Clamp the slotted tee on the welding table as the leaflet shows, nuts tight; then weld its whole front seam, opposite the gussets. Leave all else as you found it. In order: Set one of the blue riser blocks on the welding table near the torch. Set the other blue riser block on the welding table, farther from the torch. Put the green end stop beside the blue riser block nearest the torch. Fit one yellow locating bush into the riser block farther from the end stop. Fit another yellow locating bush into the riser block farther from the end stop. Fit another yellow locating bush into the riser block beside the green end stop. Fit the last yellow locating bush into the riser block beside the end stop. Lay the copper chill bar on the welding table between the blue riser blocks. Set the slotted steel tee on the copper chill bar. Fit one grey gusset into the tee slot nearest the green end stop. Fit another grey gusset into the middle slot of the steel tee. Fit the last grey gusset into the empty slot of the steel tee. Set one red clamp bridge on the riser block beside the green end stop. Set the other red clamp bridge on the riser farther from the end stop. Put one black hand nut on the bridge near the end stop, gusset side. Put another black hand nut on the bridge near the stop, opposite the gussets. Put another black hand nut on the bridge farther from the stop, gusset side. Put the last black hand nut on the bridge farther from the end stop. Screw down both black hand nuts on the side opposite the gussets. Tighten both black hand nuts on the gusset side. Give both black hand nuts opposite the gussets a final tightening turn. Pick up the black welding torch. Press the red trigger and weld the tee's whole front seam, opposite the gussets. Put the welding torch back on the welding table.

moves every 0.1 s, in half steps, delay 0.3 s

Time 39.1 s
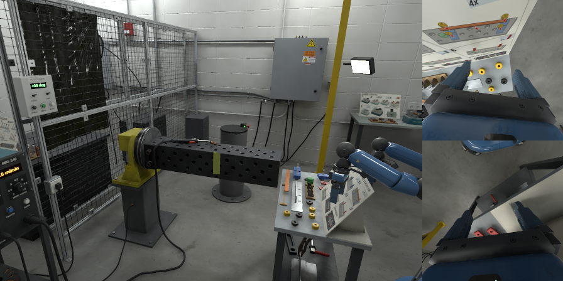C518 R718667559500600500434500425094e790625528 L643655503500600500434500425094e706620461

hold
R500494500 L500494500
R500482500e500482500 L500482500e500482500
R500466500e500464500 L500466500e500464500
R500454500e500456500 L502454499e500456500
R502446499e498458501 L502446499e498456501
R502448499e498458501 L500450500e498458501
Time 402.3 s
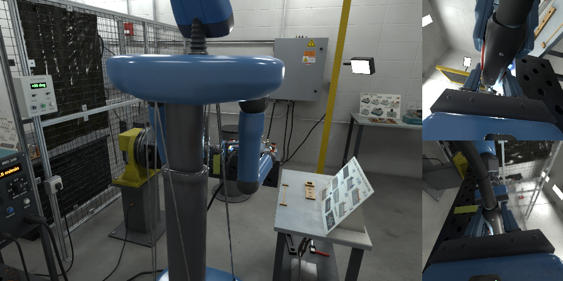C518 R533636606426507567493400502039e538635497 L545636622599492510509600497046e445633548

hold
R501494497 L501500497
L502500496
R501492497
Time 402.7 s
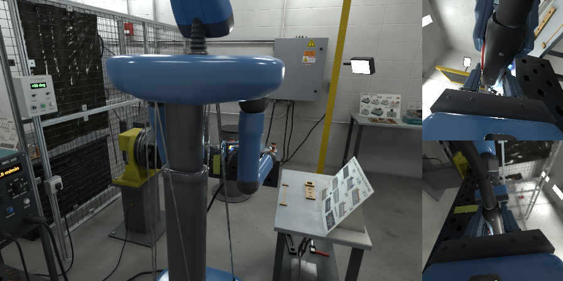C518 R533636606426507567493400502039e538635497 L545636622599492510509600497046e445633548

R501492497 L503500498
R501494497
R501494497 L503500498
R502494496
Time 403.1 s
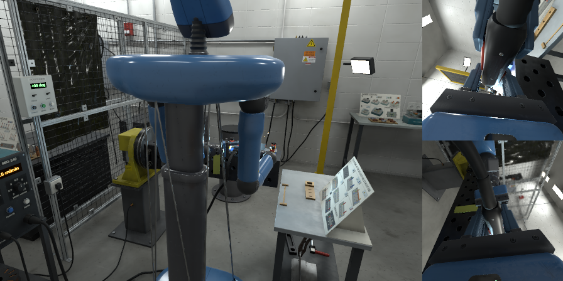C518 R534637606426507567493400502039e538635497 L546636622599492510509600497046e446633548

hold
R501494497 L502500499
R501494497 L503500498
R502494496
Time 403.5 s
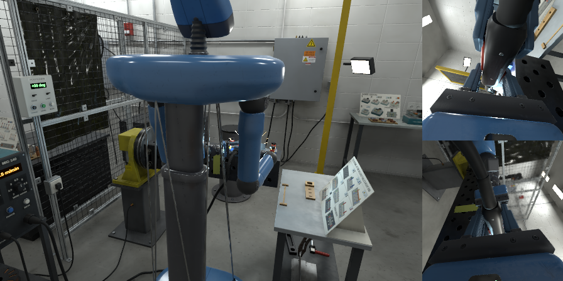C518 R534636606426507567493400502039e538635497 L546636621599492510509600497046e446633548

L502500496
R501492497
R501492497 L503500498
R501492497 L503500498
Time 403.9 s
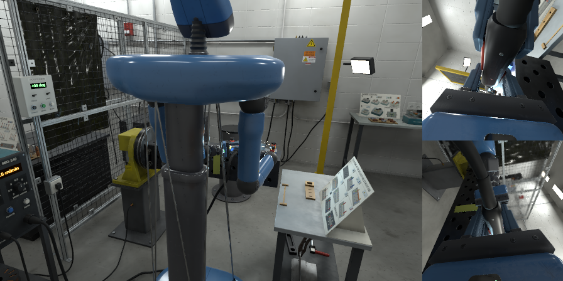C518 R535637605426507567493400502039e538635497 L547636621599492510509600497046e446633548

R501494497
R501494497 L502500496
R502494496
L503500498
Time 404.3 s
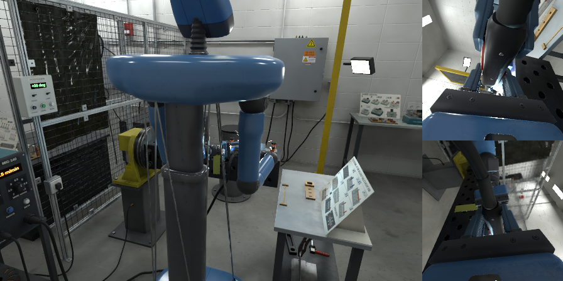C518 R535636605426507567493400502039e538635497 L547636621599492510509600497046e446633548

R501492497
R501492497 L502500499
L501500497
R501494497 L502500496
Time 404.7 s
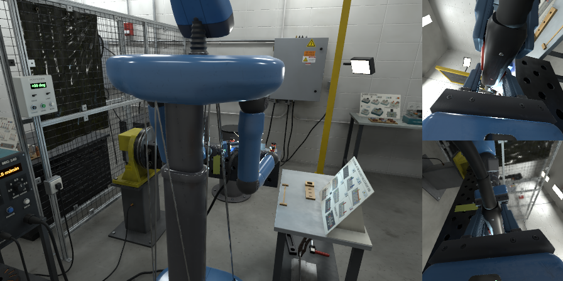C518 R536637605426507567493400502039e538635498 L548636621599492510509600497046e446633548

R502494496
L503500498
hold
R501492497 L503500498
